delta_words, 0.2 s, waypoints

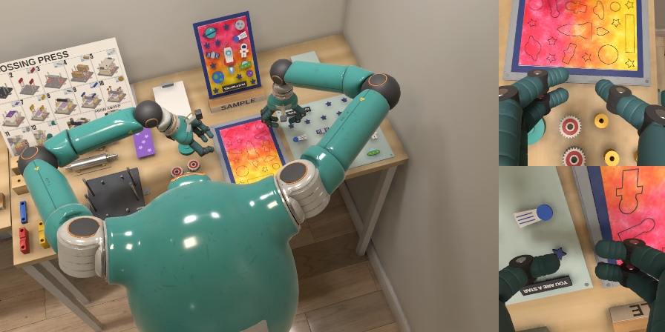R 44 1329 975, 0 100 -1, -100 0 -6, 30, tips 0 -28 129, 12 19 130, -12 19 131. L -176 1256 859, 56 81 16, 27 0 -96, 26, tips 0 22 145, 12 -21 146, -12 -21 146. Base. Camera 1381, -4 85 53, 100 4 0

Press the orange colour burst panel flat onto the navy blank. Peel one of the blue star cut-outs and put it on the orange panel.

R right 13 down 2 away 12 cw 2 close 8t500507500i500498500m500498500 L right 40 down 33 away 13 tipaway 0 open 1t500500500i500499500m500499500 B500500500
